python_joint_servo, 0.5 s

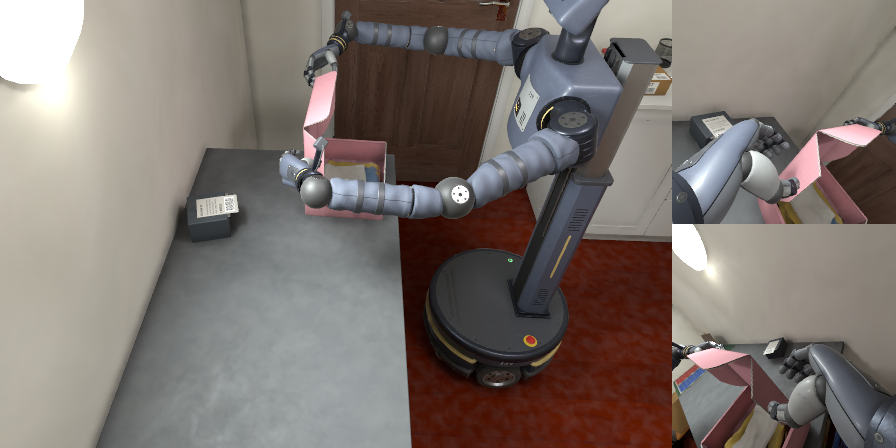R joints 71 41 -57 55 129 -60 4, 689 -198 1059, -20 88 -43, 97 23 3, 43, tips 15 18 124, 21 76 125, 4 76 125, -13 76 122, -27 79 109. L joints 74 30 -45 36 120 -75 -3, 706 206 1059, -27 -86 -43, -95 31 -2, 43, tips 14 -18 124, 21 -76 126, 4 -76 125, -13 -77 122, -28 -78 110. Torso joints 665. Base. Camera 581 1270 1879, 3 -71 -70, -100 -5 1
right.servo_j([1.240, 0.713, -0.991, 0.966, 2.254, -1.051, 0.075])
right.gripper.move(0.043)
right.move_thumb(0.015, 0.018, 0.124)
right.move_index(0.021, 0.076, 0.125)
right.move_middle(0.004, 0.076, 0.125)
right.move_ring(-0.013, 0.076, 0.122)
right.move_little(-0.027, 0.079, 0.109)
left.servo_j([1.286, 0.529, -0.788, 0.620, 2.088, -1.312, -0.053])
left.gripper.move(0.043)
left.move_thumb(0.014, -0.018, 0.124)
left.move_index(0.021, -0.076, 0.126)
left.move_middle(0.004, -0.076, 0.125)
left.move_ring(-0.013, -0.077, 0.122)
left.move_little(-0.028, -0.078, 0.110)
torso.move(0.665)
base.move(0.000, 0.000, 0.000)

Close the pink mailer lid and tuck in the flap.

right.servo_j([1.273, 0.659, -1.037, 0.930, 2.262, -1.017, 0.077])
right.gripper.move(0.044)
right.move_index(0.021, 0.075, 0.125)
right.move_middle(0.004, 0.075, 0.125)
right.move_ring(-0.013, 0.075, 0.122)
left.servo_j([1.310, 0.464, -0.793, 0.561, 2.069, -1.300, -0.064])
left.move_thumb(0.015, -0.018, 0.124)
left.move_index(0.021, -0.075, 0.126)
